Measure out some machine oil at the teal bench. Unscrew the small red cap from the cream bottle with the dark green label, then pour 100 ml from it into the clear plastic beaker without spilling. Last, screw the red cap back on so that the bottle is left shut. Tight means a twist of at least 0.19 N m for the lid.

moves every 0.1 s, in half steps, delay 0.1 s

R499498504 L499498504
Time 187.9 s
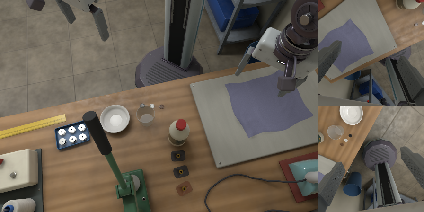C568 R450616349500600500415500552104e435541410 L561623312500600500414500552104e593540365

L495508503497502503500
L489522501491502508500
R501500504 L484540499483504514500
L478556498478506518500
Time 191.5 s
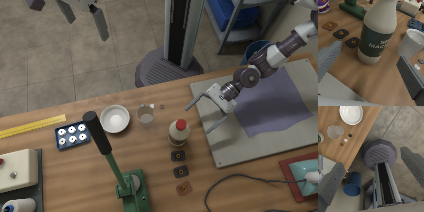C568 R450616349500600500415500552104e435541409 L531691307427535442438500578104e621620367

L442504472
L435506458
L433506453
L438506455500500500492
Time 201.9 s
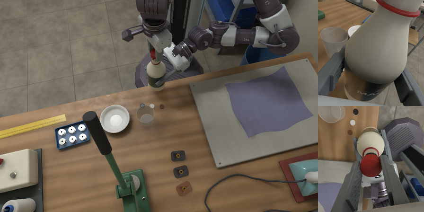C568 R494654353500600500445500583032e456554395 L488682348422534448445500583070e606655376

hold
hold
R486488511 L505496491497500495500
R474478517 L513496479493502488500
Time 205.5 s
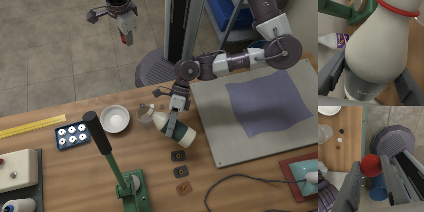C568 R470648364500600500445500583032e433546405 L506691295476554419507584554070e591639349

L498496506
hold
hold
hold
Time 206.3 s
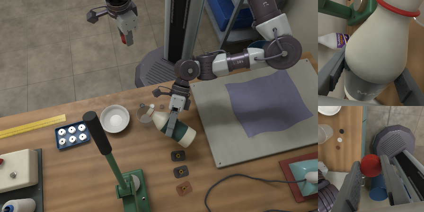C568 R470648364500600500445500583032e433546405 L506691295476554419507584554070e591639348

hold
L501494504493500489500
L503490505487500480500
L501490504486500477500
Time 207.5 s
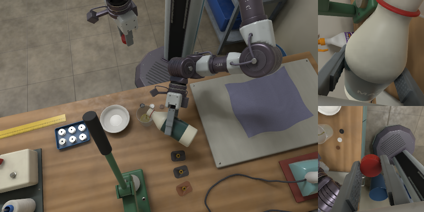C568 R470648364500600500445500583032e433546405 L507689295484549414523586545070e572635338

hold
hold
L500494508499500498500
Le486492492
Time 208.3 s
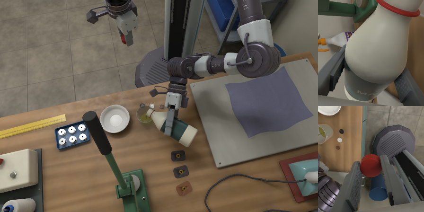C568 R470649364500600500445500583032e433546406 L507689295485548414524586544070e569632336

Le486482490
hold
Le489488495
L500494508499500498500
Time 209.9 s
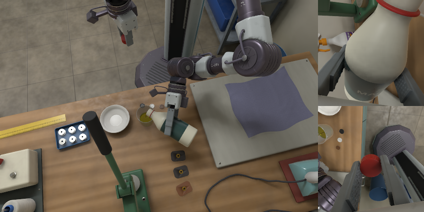C568 R470648364500600500445500583032e433546405 L507689295486548413525587544070e564626333

hold
hold
hold
hold
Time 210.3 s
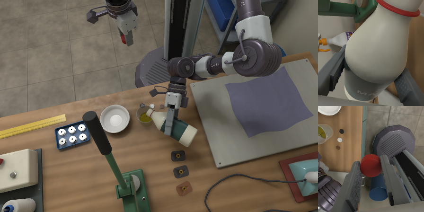C568 R470648364500600500445500583032e433546405 L507689295486548413525587544070e564626333

hold
hold
hold
L500496508499500498500
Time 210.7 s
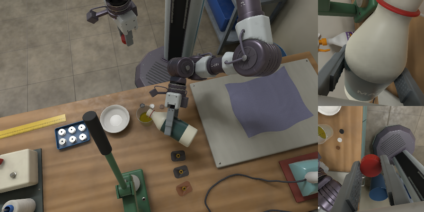C568 R470648364500600500445500583032e433546405 L507689295486548413525587544070e564626333

hold
L500494506497498497500e480482490
Le486482492
hold
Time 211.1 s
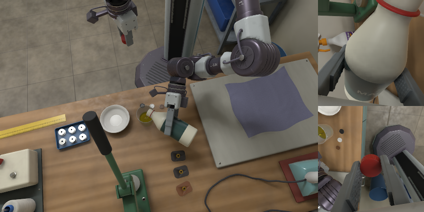C568 R470648364500600500445500583032e433546405 L507689295486548413526586543070e562624332

hold
Le503496497
hold
L500494508
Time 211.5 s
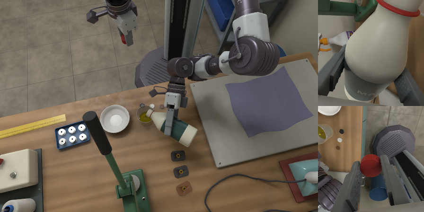C568 R470649364500600500445500583032e433546405 L507689295487547413526587543070e560621331

L500494508499500498500e504498499
Le506496500
hold
L502494509
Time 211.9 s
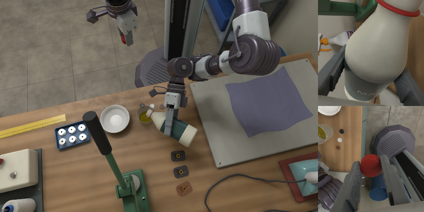C568 R470648364500600500445500583032e433546405 L507689294487547413527586543070e560619331

Le508500500
hold
Le510500501
hold
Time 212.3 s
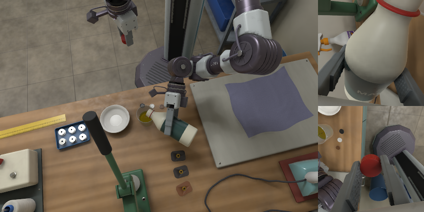C568 R470649364500600500445500583032e433546405 L507688295488547413527586543070e560618331

L500496508499500498500
Le510500501
hold
L500496508501502502500
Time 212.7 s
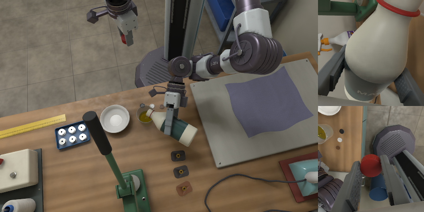C568 R470649364500600500445500583032e433546405 L507688295488547412527586542070e560616330

L502498509503502505500
L502500507503500505500
L500500506501500504500
hold
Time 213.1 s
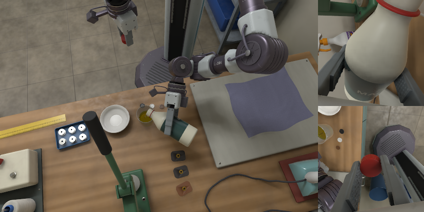C568 R470648364500600500445500583032e433546405 L507689295486548413526586544070e565619331

hold
hold
hold
hold
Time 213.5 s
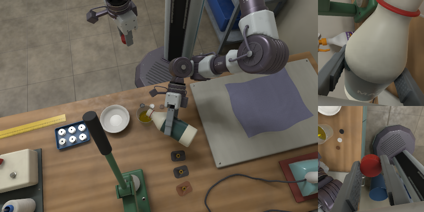C568 R470648364500600500445500583032e433546405 L507689295486548413525587544070e565619332

hold
hold
L502496509
hold
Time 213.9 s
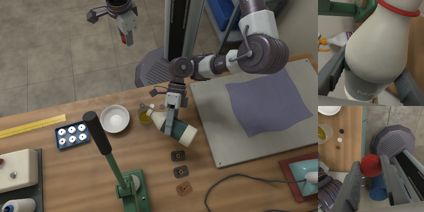C568 R470648364500600500445500583032e433546405 L507689295486548413525587544070e565619332

hold
hold
hold
hold
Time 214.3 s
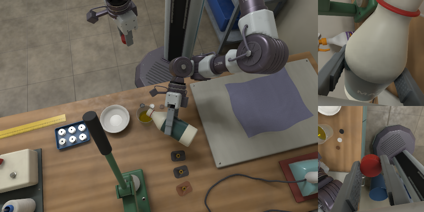C568 R470648364500600500445500583032e433546405 L507689295486548413524587544070e565619331

hold
hold
hold
hold
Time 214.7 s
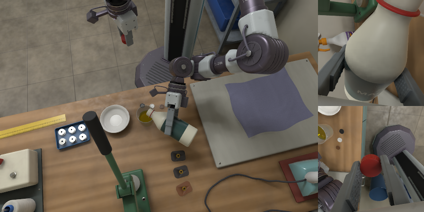C568 R470648364500600500445500583032e433546405 L507689295486548413525587544070e565619331

hold
hold
hold
hold
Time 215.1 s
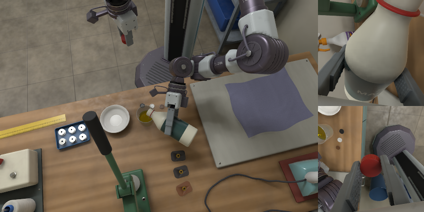C568 R470648364500600500445500583032e433546405 L507689295486548413525587544070e565619331

hold
L500494508499500498500
L500494508497500497500
L500492506497500495500
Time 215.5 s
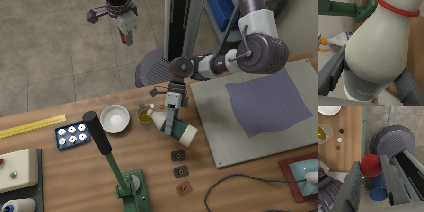C568 R470648364500600500445500583032e433546405 L507689295486548413525586544070e564618331

hold
L502494507499500498500
L502496507
hold
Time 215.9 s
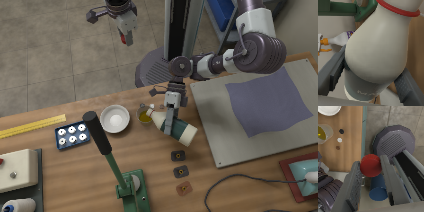C568 R470648364500600500445500583032e433546405 L507688295487547413527586543070e561616330

hold
hold
hold
hold
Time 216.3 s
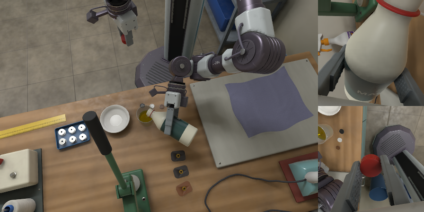C568 R470648364500600500445500583032e433546405 L507688295487547413527586542070e561616330

L500498508
L497504512506500508500
L494506513509500517500e604568537
L500504508512498522500e624580554
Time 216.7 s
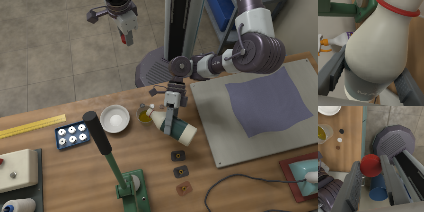C568 R470649364500600500445500583032e433546405 L506690296486549414524586545070e570623333

L498500506510500524500e610564558
L498500508512500522500
L493496508515502527500
L493490510518502530500
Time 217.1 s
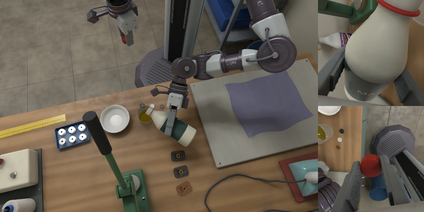C568 R470648364500600500445500583032e433546405 L506691296479553418512585551070e584632341

L494486513519502533500
L494482513521500535500
L494480519521500535500
L494478527521500533500
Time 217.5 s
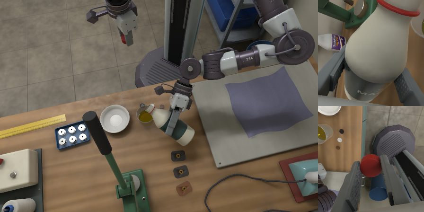C568 R470648364500600500445500583032e433546405 L504689297467557425494578562070e596633348

L493478546521500533500
L492478562521498535500e531482515
L492478575519496535500e532490520
L493478579519496535500e529498523
